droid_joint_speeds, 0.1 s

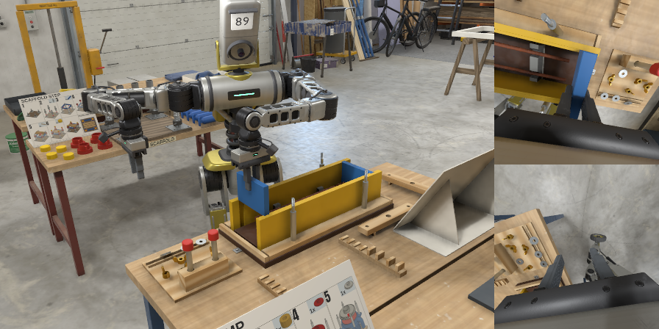R joints 85 103 -78 130 -85 94 100, 268 -401 1029, 1 1 -100, -96 -29 -1, 50. L joints 89 0 -86 74 -92 93 94, 448 -67 1010, 0 0 -100, 35 -94 0, 18. Torso joints 452. Base. Camera 1664 -359 1604, -90 21 -39, 24 97 -5

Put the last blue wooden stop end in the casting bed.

[0.00, -0.01, 0.00, 0.00, 0.00, 0.00, 0.00, 0.55, -0.12, 0.00, -0.09, 0.00, -0.09, -0.12, -0.01, 1.00, -0.001, 0.000, 0.000, 0.00]
